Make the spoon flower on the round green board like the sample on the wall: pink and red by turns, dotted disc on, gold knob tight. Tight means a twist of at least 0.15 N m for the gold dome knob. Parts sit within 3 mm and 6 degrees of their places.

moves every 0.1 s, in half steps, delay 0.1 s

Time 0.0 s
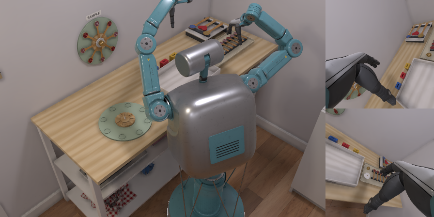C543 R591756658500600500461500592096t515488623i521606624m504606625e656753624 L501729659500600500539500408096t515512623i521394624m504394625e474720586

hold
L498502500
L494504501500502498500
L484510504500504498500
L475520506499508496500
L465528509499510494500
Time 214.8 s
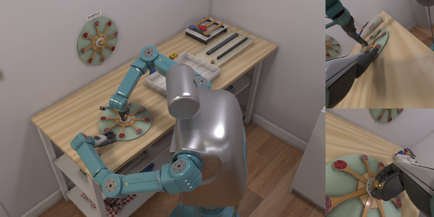C543 R442822576500600500509500600030t514523624i524569625m506569626e479748605 L418835527502600508457508410029t556396574i527357596m504347602e447794449

R500500502500406498500t500497500i500503500m500503500e543484541
R500502500500392498500t500495500i500505500m500506500
R500502500500388500500e575490560
R500502500500388500500t501498500i500503500e594516569 Lm501513512
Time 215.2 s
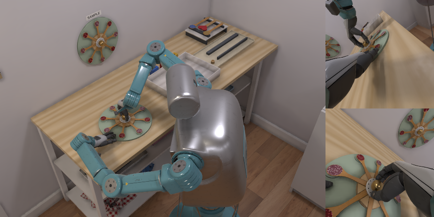C543 R442822576500600500438500579039t514519624i524573625m506574626e491745615 L418835527502600508457508410029t556396574i527357596m504346602e447794449

R500500500500390498500
R500500502500390498500e609538557
R499502502500392500500
R499502504500404500500
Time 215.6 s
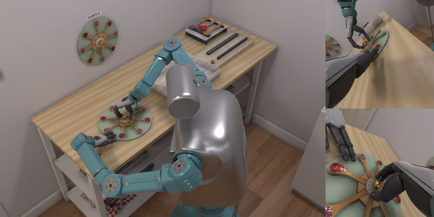C543 R442822576501600501400500509041t515519624i524574625m506575626e512752627 L418835527502600508457508410029t556396574i527357596m504347602e447794449

R499502502498416499500
R498502500498422499500
R497500503498428500500
R497500503500432500500
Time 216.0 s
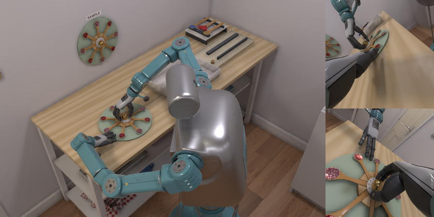C543 R442822576500600500412501453041t515519624i524574625m506575626e519752629 L418835527502600508457508410029t556396574i527357596m505347602e447794449

R498500500500432500500e489514499
R498502500500426500500e476530496
R500502502500418500500e465534492
R500500498500410500500
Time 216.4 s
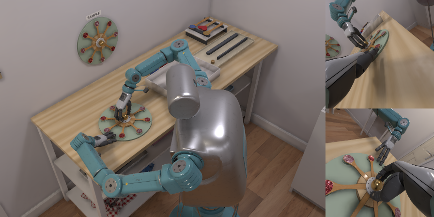C543 R442822577500600501449501414041t515519624i524574625m506575626e514757628 L418835527502600508457508410029t556396574i527357596m504347602e447794449

R500500498500400498500
R500500498500392498500
R500502498500388500500
R498502499500388500500e408502447
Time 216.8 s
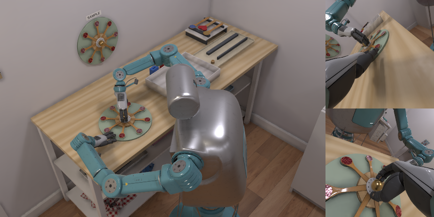C543 R442821576500600500523500403041t515519624i524574625m506575626e498760621 L418835527502600508457508410029t556396574i527357596m505347602e447794449

R498500500500388500500
R499500502502388500500e425488440 Lm500513512
R499502502502388500500
R498500500504388499500e447484445
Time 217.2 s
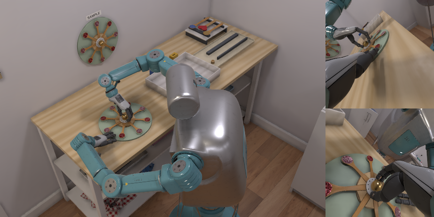C543 R442821576500600499587500451041t515519624i524574625m506575626e482759609 L418835527502600508457508410029t556396574i527357596m504347602e447794449

R498502500504388501500
R499500502502394501500
R499500502502414500500e482476476
R498500500502438500500e487468481 Lm501513513
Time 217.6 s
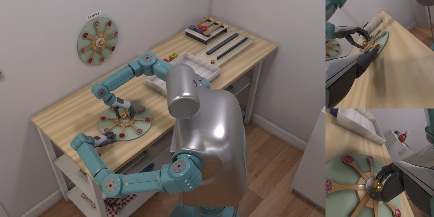C543 R442821576500600500597500523041t515519624i524574625m506575626e475756602 L418835528502600508457508410029t556396574i527357596m504347602e447794449

R498500500500468500500
hold
R499502502500500500500
hold
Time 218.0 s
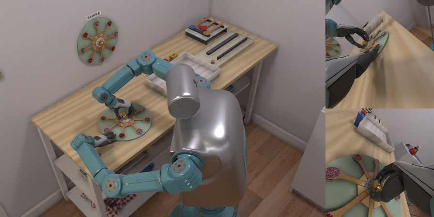C543 R442821576500600500593500537041t515519624i524574625m506575626e475754601 L418835527502600508457508410029t556396574i527357596m504346602e447794449

R500502500500502500500t500505500i500497500m500496500
R500502500500506500500t500506500i500496500m500495500
R500500500500514500500i500496500m500494500
R498500500500530500500t500505500i500496500m500494500
R498502500500552500500t500499500i500496500m500494500
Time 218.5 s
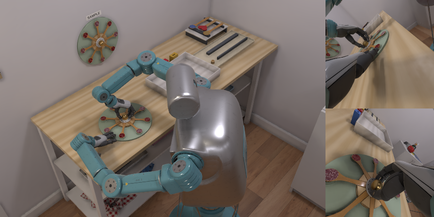C543 R442821576500600500597500526031t515524624i524570625m506569626e475754601 L418835527502600508457508410029t556396574i527357596m504346602e447794449

R500502500500584500500i500496500m500497500e516510521
R500502502500608500500i500498500m500500499
R499502502500618500500t501506499i499500500m500498499e543506547
R498502500498620500500t501508499i499500500m500496499
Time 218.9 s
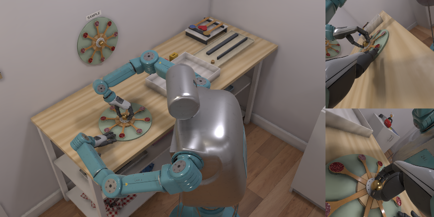C543 R442822576500600501589500455030t515523624i524567625m506568625e481756608 L418835527502600508457508410029t556396574i527357596m505346602e447794448

R498500500499620502500m500496499e567502562
R498500500500620500500t500505499i500498499 Lm500513513
R498502500500620500500e589494558
R498502500500618500500
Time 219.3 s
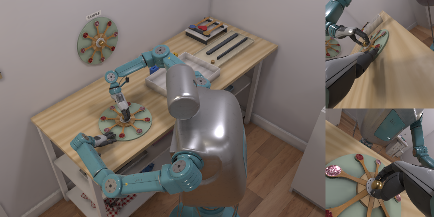C543 R442822576500600501532501405028t515525624i524568625m506568626e493757618 L418835527502600508457508410030t556396574i527357596m504346602e447794448

R499500502500614502500 Lm500513512
R499502502500608502500e580490531 Lm500512511
R498502500499594502500
R498500500499580502500 Lm501513512
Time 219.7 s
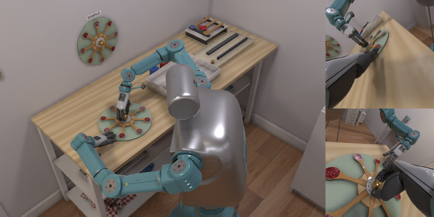C543 R442822576500600501446501416028t515525624i524568625m506568626e514754628 L418835527502600508457508410029t556396574i527357596m504346602e447794448

R499500502500572500500
R500502500500570500500
R500502500500572500500e513510503
R499500502500574500500
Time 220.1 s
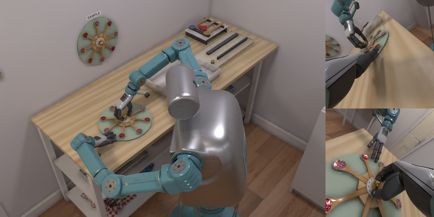C543 R442822576500600501411501454028t514525624i524568625m506568626e519755629 L418835527502600508457508410029t556396574i527357596m504347602e447794449

R499502502500578500500
R498500500500586500500
R497500503500596502500
R497500503500606502500e417496471
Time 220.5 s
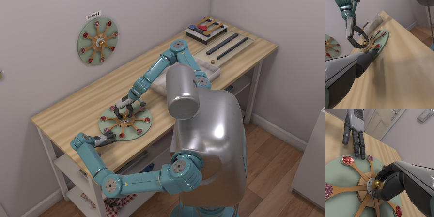C543 R442822576501600501401501514028t513525624i524568625m506568626e512756627 L418835527502600508457508410029t556396574i527357596m504347602e447794449

R498500500500614502500
R498500499500602502500e401496451
R497500497500580500500t504505500i499498500
R498500499500548500500
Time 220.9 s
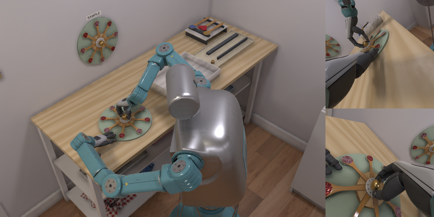C543 R442822576499600500435500576027t511525624i524568625m506567625e494755619 L418835527502600508457508410029t556396574i527357596m504347602e447794449

R498500499500520500500t507505500
hold
hold
R498502500501504498500t504508498i499497499m500495498
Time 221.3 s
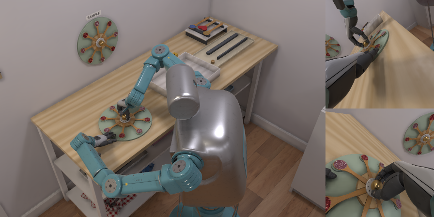C543 R442821576499600500442499581028t514524625i524568625m506567625e492756617 L418835527502600508457508410029t556396574i527357596m504347602e447794448

R498502500500510498500t504517496i499493499m500491497
R498502500500526500500t505526492i498488497m499487495
R498500500500542500500t505528490i498488496m499486494 Lm501512513
R498502500500556500500t505529490i498487496m499485494e461500467
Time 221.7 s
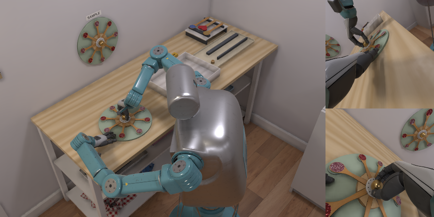C543 R442822576500600500457500590025t514526624i524566625m506566625e488757615 L418835527502600508457508410030t556396574i527357596m504346602e447794449

R500502500500566500500e457482461
R500500500500568500500e458466457 Lm500512513
R500500500500566500500t507529490e465460457
R500500500500558500500e472462462 Lm500513513
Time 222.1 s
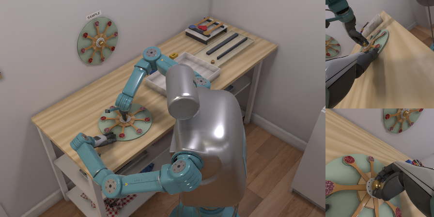C543 R442822576500600500503500600025t511526624i524566625m506566625e480751606 L418835527503600508457508410029t556396574i527357596m505347603e447794448

R500500500500546500500 Lm500512511
R500500500500526500500t511529490
Re497496495
R500500500t513529490m499484493 Lm500510509
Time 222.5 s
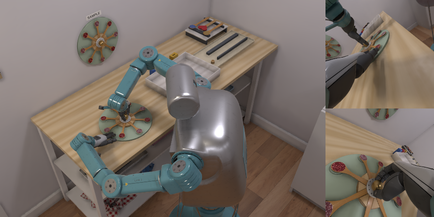C543 R442822576500600501524499597025t509526624i524566625m506567625e477748603 L418834528503600509457509410029t556396574i527357596m505348604e447794448

Lm500510509
Rt511522493i498491497m499487495 Lm500510508
Rt504508499i499497500m500496499
Rt500499500i500501500m500501500 Lm500509507
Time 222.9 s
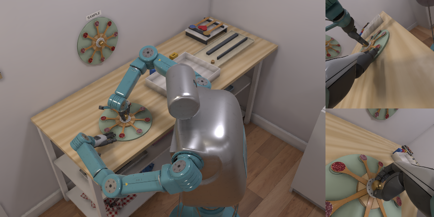C543 R442822576500600501524499597025t509526624i524566625m506567626e477748603 L418835527503600508457508410029t556396574i527357596m504347602e447794448

Rt500499500i500501500m500501500 Lm500510507
Rt500499500i500502500m500502500 Lm500511509
Rt500498500i500502500m500502500 Lm500508507
Rt502494500i500506500m500505500 Lm500510511
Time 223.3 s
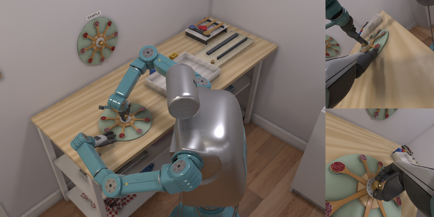C543 R442822576500600500524500597030t509524624i524568625m506569626e477748603 L418835527502600507457507410030t556396574i527357596m504346599e447794449

Rt504493500i500508500m500506500 Li500500501
Rt505495500i500505500 Li500501501m501511512
Rt504499500 Li500501501
Li500500499m501512512
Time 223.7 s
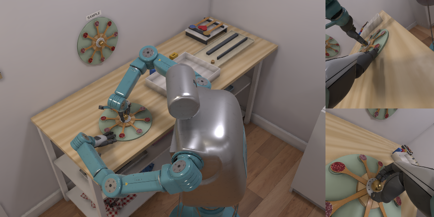C543 R442822576500600500525500597042t513518624i524575625m506575626e477748603 L418835527502600507457507410030t556396574i527357597m504346600e447794449

Rt502501500 Li501500500
Li501500500m500512513
Li500500501
Lm500510511
L499512496m500512513
R498492500 L499502496m501513513
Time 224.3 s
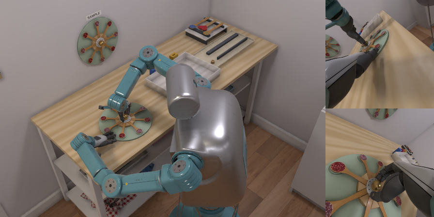C543 R442822576500600500525500597042t515519624i524575625m506575626e477748603 L418835527502600507457507410030t556396574i527356597m504346601e447794449

R498482500 L499490496i500499499
R500470500e506472499 L500476494
R500462500e507460496 L505464488
R502458501500490500500e513460501 L522442474i500499499
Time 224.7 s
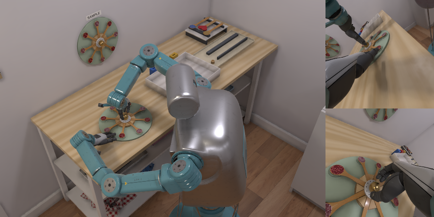C543 R442816576499600500524500597042t515519624i524575625m506575626e478743603 L419830526502600504457505410025t556396574i527355596m505357612e446792447

R510458506500474498500 L541424459m499495495
R528444522500452498500 L550426446m499491492
R549430537500434500500 L552444446m499490491
R559434545500430500500 L541464459m500493493
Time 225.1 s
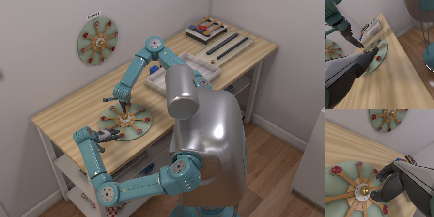C543 R448804581500600500492500600042t515519624i524575625m506575626e490736611 L428815516500600504457503410029t556396574i527355595m504350606e445791434

R556450544500438500500 L526480473
R541468533500456498500e590506547 L511494487
R528482520501472498500
L500500500
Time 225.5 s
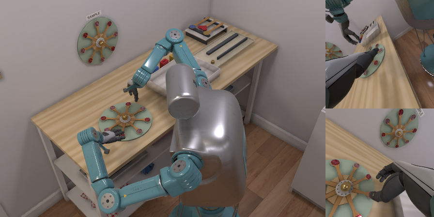C543 R457795588500600500458500591042t515519624i524575625m506575626e510736623 L432813512501600503457503410030t556396574i527355595m504346602e445791430

R503500503
R498500500500500500500
R500500500
hold
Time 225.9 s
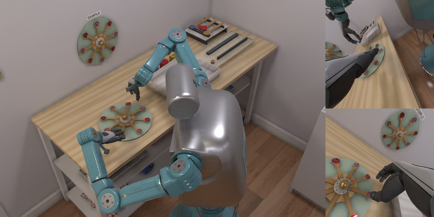C543 R457795588500600500457500590042t515519624i524575625m506575626e511737623 L432813512501600503457504410030t556396574i527355595m504346602e445791431

hold
hold
hold
hold
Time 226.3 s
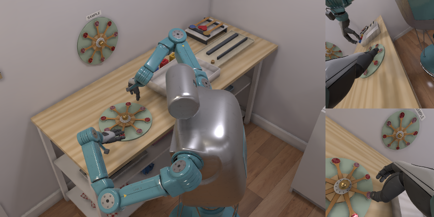C543 R458795588500600500457500590042t515519624i524575625m506575626e511737623 L432813512501600503457504410030t556396574i527355595m504346602e445791431

hold
hold
hold
hold
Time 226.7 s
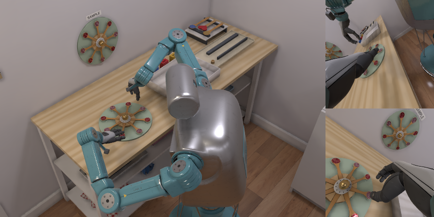C543 R457795588500600500457500590042t515519624i524575625m506575626e511737623 L432813512501600503457504410030t556396574i527355595m504346602e445791431

done
